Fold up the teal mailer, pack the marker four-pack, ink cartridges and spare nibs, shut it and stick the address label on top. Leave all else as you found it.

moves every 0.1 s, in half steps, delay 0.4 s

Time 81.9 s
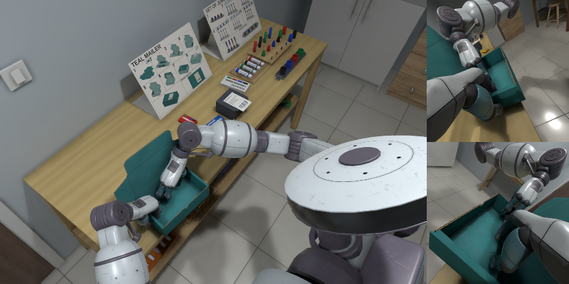C552 R464777412490599505446499416044t521526653i529590655m506590654e589744441 L447776377500600500446500416005t521450651i529427654m506422652e467759260

R469500523 L468502522501498503500
R480502514 L479502515
R491514506 L491502506
R498524503
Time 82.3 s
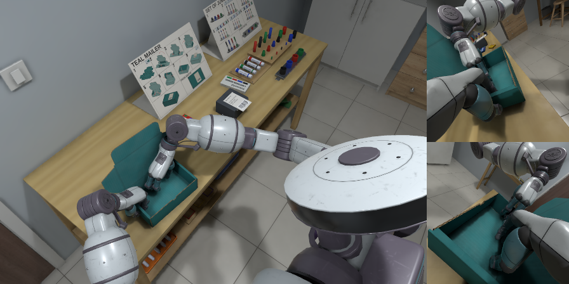C552 R453777420490599505446499416045t521526653i529590655m506590654e579742441 L436776385501600500447500415005t520450651i529428654m506421652e462755270

R502524501 L500502500t505477491m500503499
hold
Rt500499501i501501501
hold
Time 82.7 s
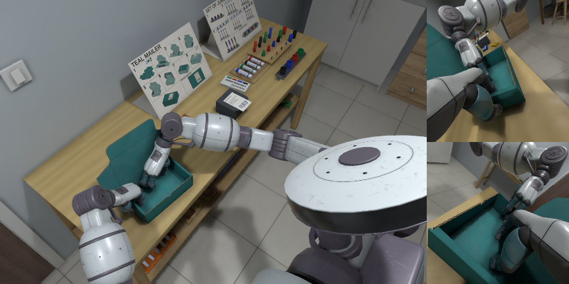C552 R450778422490599505446498416044t521525653i530590654m506590654e576742440 L433776387500600500448500415005t520450651i529428654m506421652e461754272

Lt504482493i500515494
Ri500502500 Lt501494498i500505499m500501500
Lt500501500i500499500m500499500
hold
Lm500499500
Ri501502501 Lt501501500i500499500m500499500
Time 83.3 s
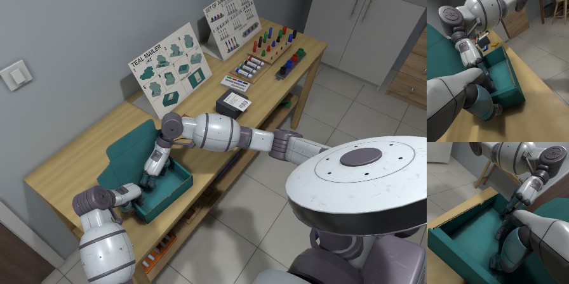C552 R450778422489599505446498416044t521526653i530590655m506590654e576742440 L433776387500600500448500415005t520450652i529428655m506421652e462754272

Lt501503500i500497500m500497500
Rt500498501 Lt501511500i500492499m500492500
Lt501514500i500491499m500491501
Lt501511501i501494500m500493502
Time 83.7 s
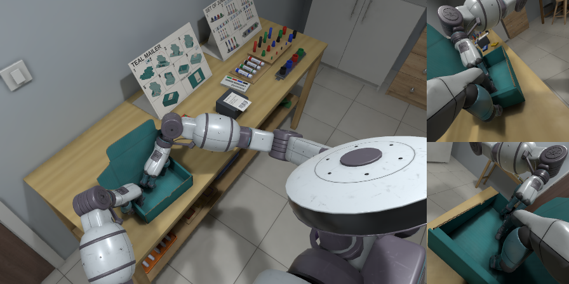C552 R450778422490599505446499416044t521526653i530590654m506590654e576742440 L433776387500600500448500415009t519452652i529425655m506420652e462754272

Rt500497500 L496500502m500498502
Ri500503501 L496494502t501502501i500500501
L496484502i500501500m500502500
L492468505500510500500m500502500
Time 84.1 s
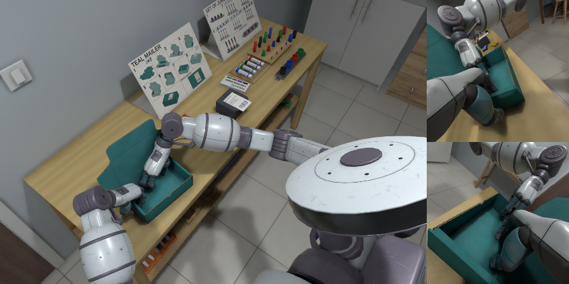C552 R450778422490599505445499416044t521526654i530590654m506590654e576742440 L433776387500600500448500415031t520465652i529416654m506410653e462755272

L488450509500520500500m500503500
L485436517500526500500
Ri501504501 L486432519498528499500m500503500
Rt500497501 L481450505498518499500
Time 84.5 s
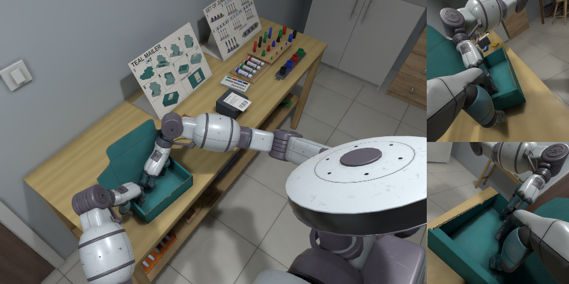C552 R450778422489599505446498416044t521526653i530590655m506590654e576742440 L432773387500600500446500416032t521467653i530417655m506411654e460753273

L477478488m500503500
Ri500504501 L482506484
Rt500496500 L488518493
Rt500496500i500505500 L494522501
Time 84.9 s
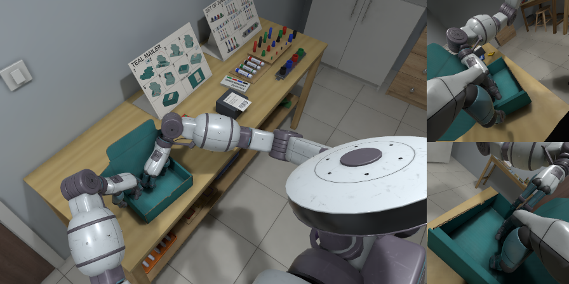C552 R450778422489599505446498416044t522526653i530590655m506590654e576742440 L430759389499600500432500427031t521467653i530417654m506415654e453745280

L499518506
L501522506
Ri501505501 L500524504
Rt501495501 L498524503m499495503
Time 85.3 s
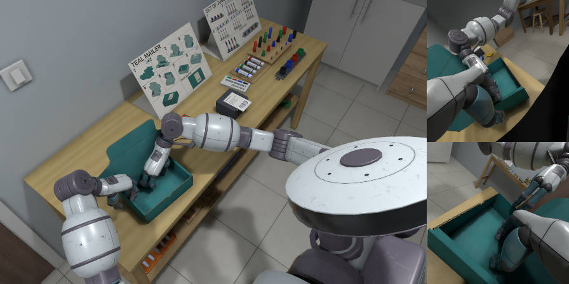C552 R450778422490599505446498416044t521525653i530589655m506590654e576742440 L427761386500600500432500427030t521467653i530417654m506417654e452745278

Lm499494504
Lm499492505
Lm499491506
R500520500499500497500 L497518501m499490506
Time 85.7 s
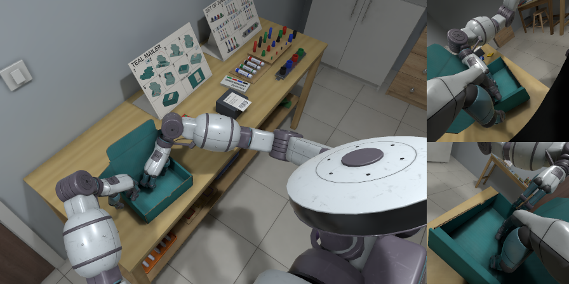C552 R450778422489599505446499416044t521526653i530591654m506590654e576742440 L428762387500600501432501427027t521467653i530417654m506421651e453745279

R505502496t501494501 L505506491m499489507
R511478490 L516488482m499488507e505508489
R518444483t501497500 L530464467m500488506
R524418477t500503499i500498500 L538444453499502502500
R533410469t500504499i499496499 L531434430506502509500m501503498
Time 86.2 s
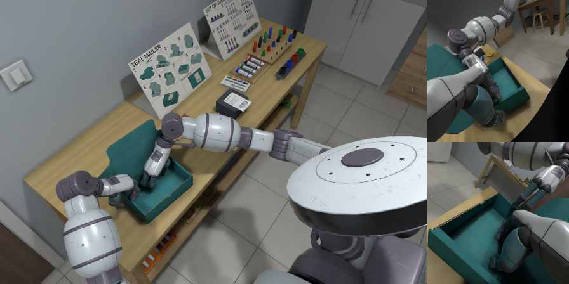C552 R450778422490599505445499416045t521525653i530591654m506590654e576742440 L428761387500600501432501427027t521467653i530417654m506421652e453745278

R542418462498502499500t499500500i499499500m500504500 L522442410515500514500m501507496
R553430474497510501500t499495500i500505500m500507500 L511452394519500519500m500507496
R564442499496522502500t500492500i500509500m500510500 L505458388521500520500
R573464542493540503500t500490500i500510500m500511500 L505462395519500519500
